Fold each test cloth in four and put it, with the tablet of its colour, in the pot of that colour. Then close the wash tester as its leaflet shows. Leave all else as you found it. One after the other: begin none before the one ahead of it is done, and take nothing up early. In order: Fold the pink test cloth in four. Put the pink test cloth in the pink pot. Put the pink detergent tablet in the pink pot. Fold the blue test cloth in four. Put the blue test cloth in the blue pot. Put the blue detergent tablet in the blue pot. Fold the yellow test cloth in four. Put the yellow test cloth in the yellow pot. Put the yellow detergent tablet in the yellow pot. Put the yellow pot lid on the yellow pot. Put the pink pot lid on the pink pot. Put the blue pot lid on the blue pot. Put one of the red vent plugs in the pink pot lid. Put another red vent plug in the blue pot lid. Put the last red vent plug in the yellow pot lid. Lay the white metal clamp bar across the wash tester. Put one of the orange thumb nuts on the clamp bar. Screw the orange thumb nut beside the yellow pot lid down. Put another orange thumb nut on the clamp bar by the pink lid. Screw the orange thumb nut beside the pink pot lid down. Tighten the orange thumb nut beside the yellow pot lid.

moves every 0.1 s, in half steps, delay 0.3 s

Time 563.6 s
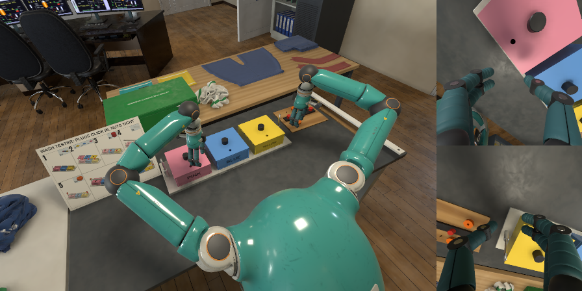C546 R587669452500600500430500429040t500471645i512529647m488529646e646631410 L469667397500600501521499598051t500535646i512466647m488467647e423623340

R517508569502516500500t500505499i500496499m500496499e475496519 L460504464500468500500i500499500m500499500
R515508571502516500500t500498501i500501501m500501501 L460504464500468500500t500501500i500499500m500498500
R513512573502514498500t500504500i500497500m500496500 L460508464500466500500i500499500m500499500
R507514570502514498500t500499501i500501501m500500501 L462510466498466500500t500501500i500499500m500499500e486502451
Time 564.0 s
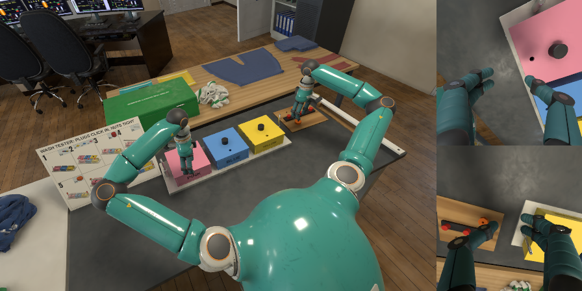C546 R592670465500600499422499437037t500473645i512527646m488527647e642631414 L460667389500600500497500600053t500536646i512466647m488466647e418624329

R503516568502516500500i500499500 L461512468498468500500i500499500m500499500
R499516564502514500500m500501500 L461512468500468502500t500501500i500498500
R493520556502512498500 L459516468500466502500t500501500m500499500
R490524548500512498500 L459516468500466500500t500502500m500499500
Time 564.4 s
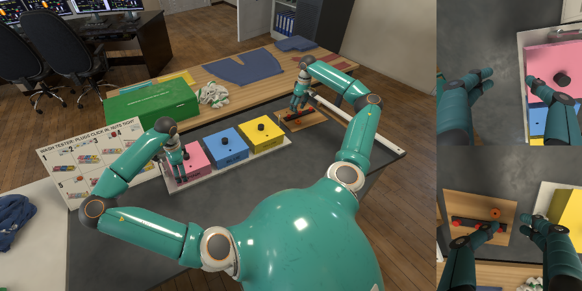C546 R593673481500600500416499446035t500474645i512526647m488526647e633633420 L452669381500600500472500596054t500536646i512465647m488465647e415625318

R488534543500510500500 L459518470500468500500t500501500m500499500
R488544539502506500500 L459518472500468500500t500501500i500499500m500498500
R490548534502506500500 L461520474498468500500t500501500
R491546528e473516513 L461520474498468500500i500499500
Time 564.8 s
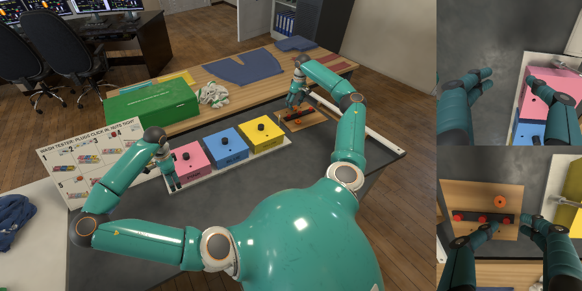C546 R591678492500600499411499454036t500473645i512526647m488526647e622635426 L443673374500600501448499586057t500538646i512463647m488464647e412628307

R491536518502502500500e484506507 L463518478500470500500
R496522510e492506506 L469516483500474500500
R498510504 L479512487500482500500
R500502502500502500500 L486508493500490500500
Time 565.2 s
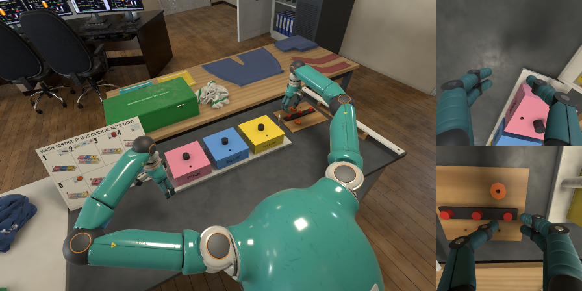C546 R589688498500600500410500457036t500473645i512526647m488526647e616639429 L434677369500600500429500571058t500538646i512463647m488463647e411630299

L494504498
R500500500
hold
hold
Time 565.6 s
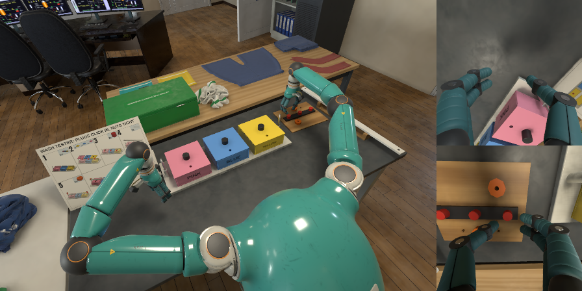C546 R589689499500600500409500458036t500473645i512526647m488526647e616640430 L431679367500600500423500564058t500538646i512463647m488462647e411632296

hold
R502506500
R504514502t500501500m500499500
R506524504
R506532504
R504538502t500504499i500496499m500496499
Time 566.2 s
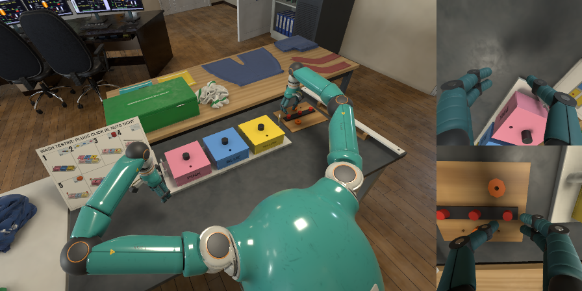C546 R589690499500600500409500458036t500473645i512526647m488526647e616640430 L431679367500600500423500564058t500538646i512463647m488462647e411632296

R502538500t500501500i500498500m500498500
R500530500t500504499i500497499m500497499
R500518500t500499500i500500501m500501500
R500508500m500501500
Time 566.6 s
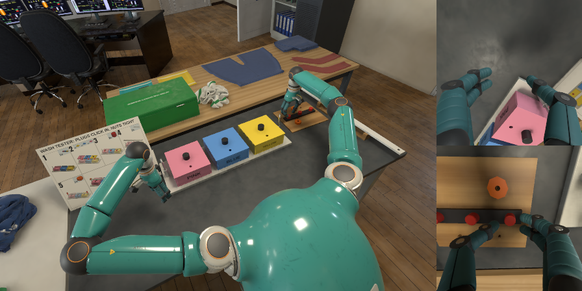C546 R590697499500600500409500458032t500476645i512524646m488524646e617644430 L431679367500600500423500564058t500538646i512463647m488462647e411632296

hold
Ri500501500
hold
hold
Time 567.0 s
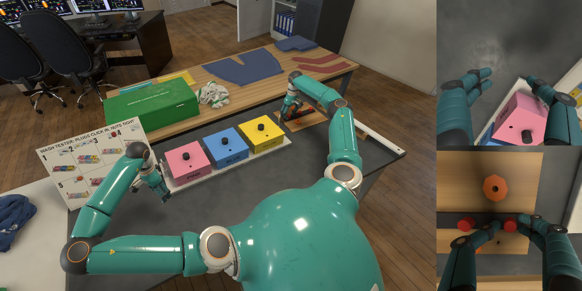C546 R590701499500600500409500458031t500475645i512523646m488524646e618645430 L431679367500600500423500564058t500538646i512463647m488462647e411632296

Rt500504500i500496500m500496500
hold
Ri500495500m500496500
Rt500504500i500495500m500496500
Ri500495500m500496500
Rt500504500i500495500m500496500
Rt500504500i500495500m500496500
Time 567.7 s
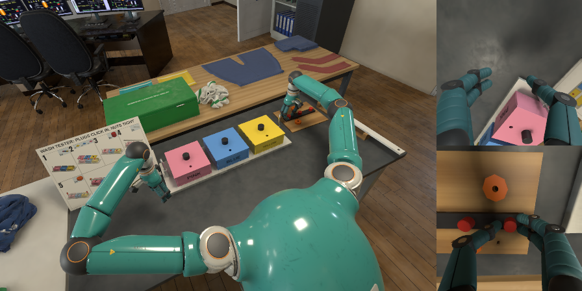C546 R590701499500600500409500458024t500479645i512519646m488520646e618645430 L431679367500600500423500564058t500538646i512463647m488462647e411632296

Ri500495500m500496500
Rt500499500i500501500m500496500
Rt500504499i500496499m500497499
Rt500515494i500489495m500490496
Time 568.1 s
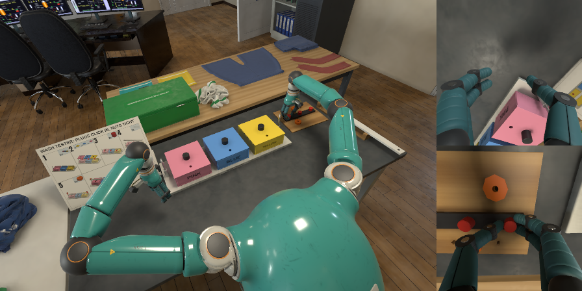C546 R590701499500600500409500458016t500483645i512515647m488516646e618645430 L431679367500600500423500564058t500538646i512463647m488462647e411632296

Rt500523489i500482492m500485493
Rt500518492i500487495m500488495
Ri500487495m500487495
hold
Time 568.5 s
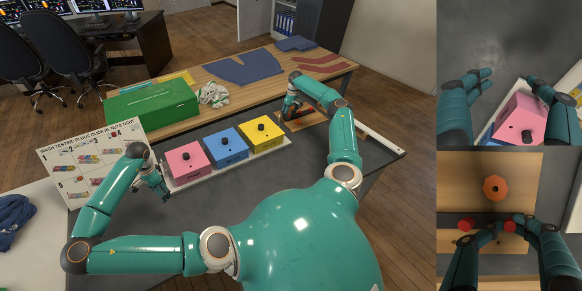C546 R590701499500600500409500458012t500485645i512513646m488514646e618645430 L431679367500600500423500564058t500538646i512463647m488462647e411632296

hold
R500496500
R500492500
R500486500
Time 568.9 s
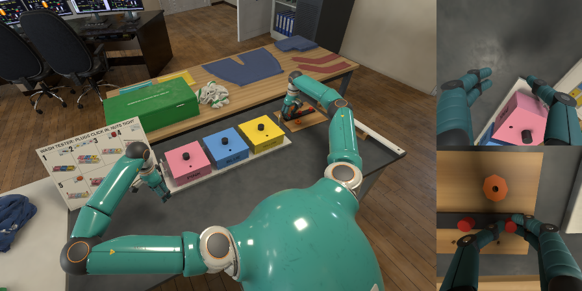C546 R590701499500600500409500458010t500486644i512512646m488514646e618645430 L431679367500600500423500564058t500538646i512463647m488462647e411632296

R500484500
R500482500
R500478500m500486494
R500474500
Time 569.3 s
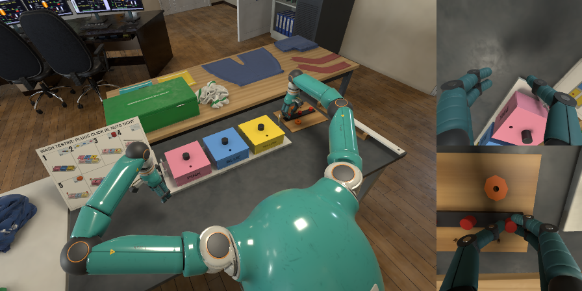C546 R590698499500600500409500458010t500486644i512511646m488514646e617644430 L431679367500600500423500564058t500538646i512463647m488462647e411632296

R500474500
R500478500
R500482500
R500488500
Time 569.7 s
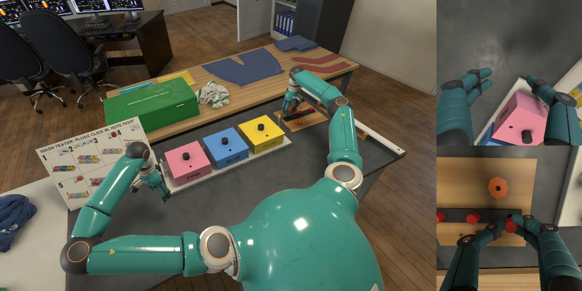C546 R590693499500600500409500458010t500486644i512512646m488514646e617642430 L431679367500600500423500564058t500538646i512463647m488462647e411632296

hold
Rt500518492i500487495m500485494
Rm500484493
Ri500486494
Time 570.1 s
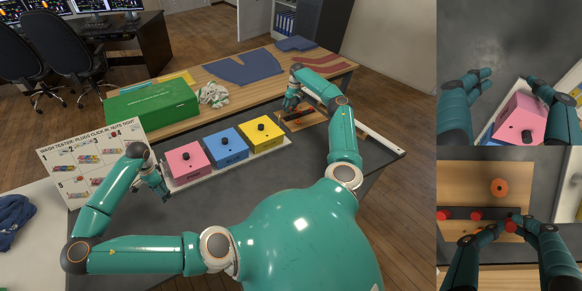C546 R590690499500600500409500458010t500486644i512512646m488514646e616641430 L431679367500600500423500564058t500538646i512463647m488462647e411632296

Rt500519491
hold
R500492496
R502480492
R505462484
R505448474e523466485
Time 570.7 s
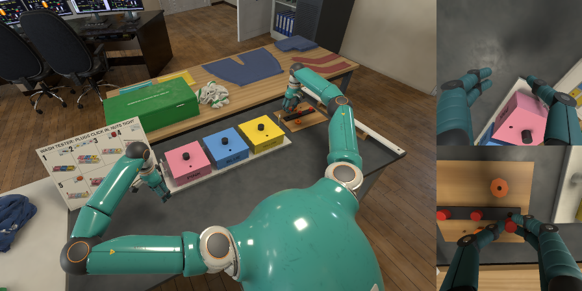C546 R590690499500600500409500457010t500486644i512512646m488514646e616641430 L431679367500600500423500564058t500538646i512463647m488462647e411632296

R504440462e533466480
R502440456e537476478
R500452450e537480480
R497466446t500521490i500484493m500482492
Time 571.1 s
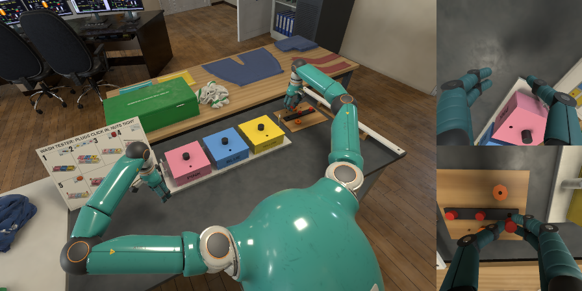C546 R591681495500600500409500457010t500486644i512512646m488514646e622635426 L431679367500600500423500564058t500538646i512463647m488462647e411631296

R491476434
R484480423
R478484419t500522489i500483492m500480491
R470486420i500482492
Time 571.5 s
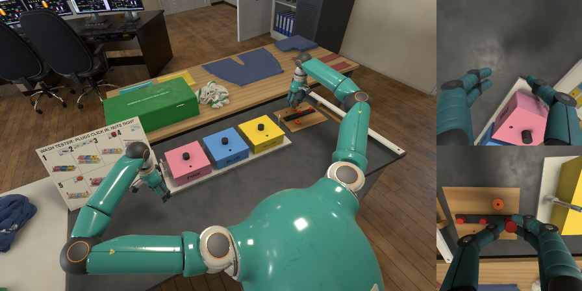C546 R591672483500600501409500457010t500486644i512512646m488514646e631632421 L431679367500600500423500564058t500538646i512463647m488462647e411631296

R461490430
R453494442
R446498455e488488503
R442498465
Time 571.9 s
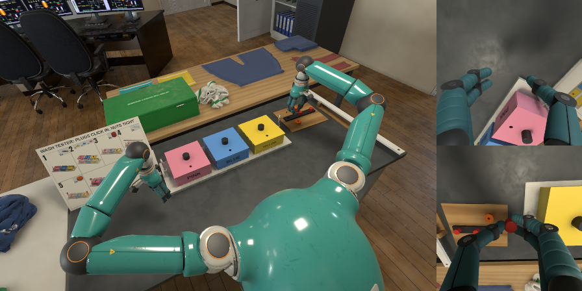C546 R586668466500600501409501457010t500486644i512512646m488514646e638631416 L431679367500600500423500564058t500538646i512463647m488462647e411631296

R439498469
R437500469
R433502467498500502500
R432500467
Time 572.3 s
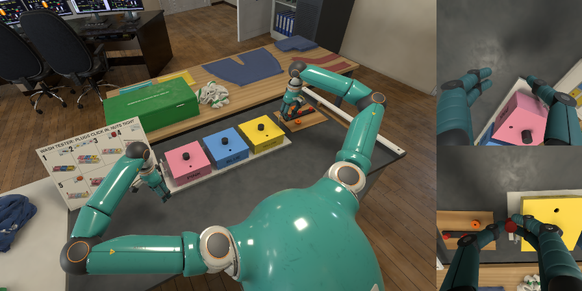C546 R574668456501600501409501458010t500486644i512512646m488514646e634629418 L431679367500600500423500564058t500538646i512463647m488462647e411631296

R430500467
R430500465e453486516
R428500465
R428500465
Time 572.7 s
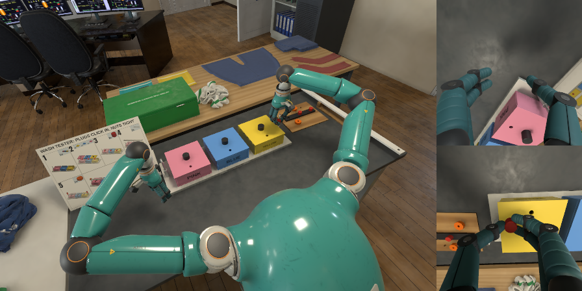C546 R559668449500600500409500458010t500486644i512512646m488514646e625627422 L431679367500600500423500564058t500538646i512463647m488462647e411631296

R428500465
R426500464
R426500464e438486507
R426500464
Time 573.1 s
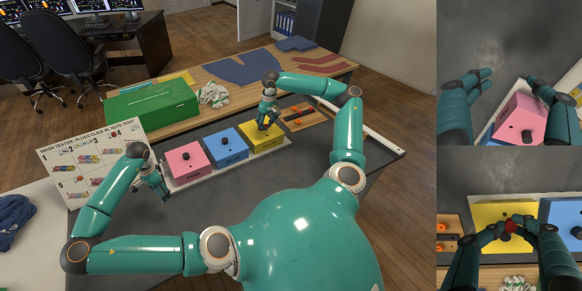C546 R544668441500600500409500457010t500486644i512512646m488514646e613625426 L431679367500600500423500564058t500538646i512463647m488462647e411631296

R428500465
R428500467
R430500467
R430500467e434490493
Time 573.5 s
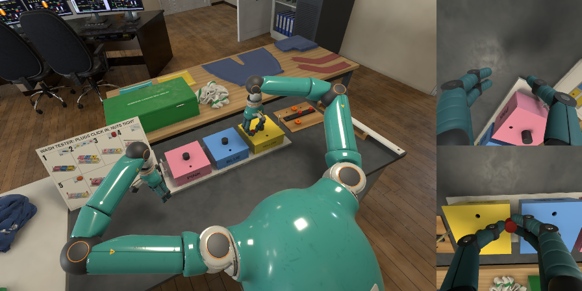C546 R527668433500600500409500458010t500486644i512512646m488514646e599623427 L431679367500600500423500564058t500538646i512463647m488462647e411632296

R429500469e432488489
R429500471
R427502471
R427502471
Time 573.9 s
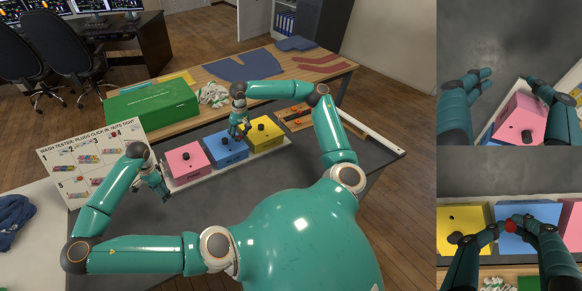C546 R512668426500600500409500457010t500486644i512512646m488514646e583621426 L431679367500600500423500564058t500538646i512463647m488462647e411631296

R427502473
R425502472e429496471
R425502474
R427502475
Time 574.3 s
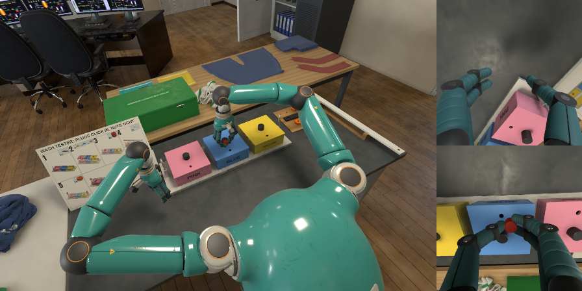C546 R496668420500600500409500458010t500486644i512512646m488514646e567622422 L431679367500600500423500564058t500538646i512463647m488462647e411631296

R427504477
R429504477
R429506477
R431506479
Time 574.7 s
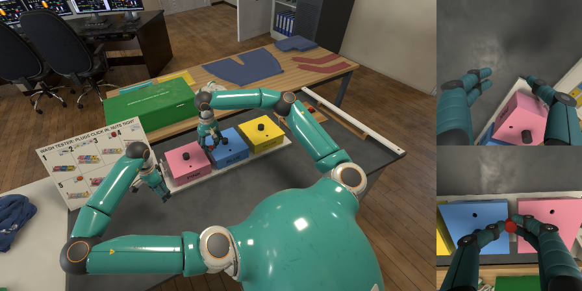C546 R480669414500600499409500458010t500486644i512512646m488514646e551623414 L431679367500600500423500564058t500538646i512463647m488462647e411631296

R439512481
R449518486
R464518490
R478514495
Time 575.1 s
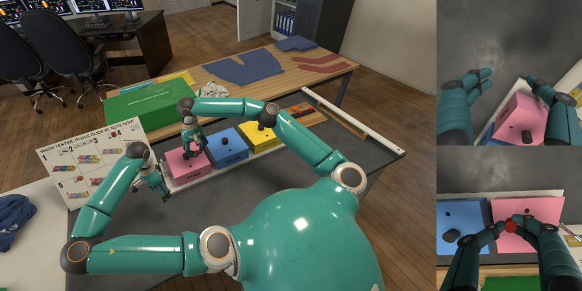C546 R464670409500600499410500457010t500486644i512512646m488514646e536627402 L431679367500600500423500564058t500538646i512463647m488462647e411631296

hold
hold
R500500500
hold
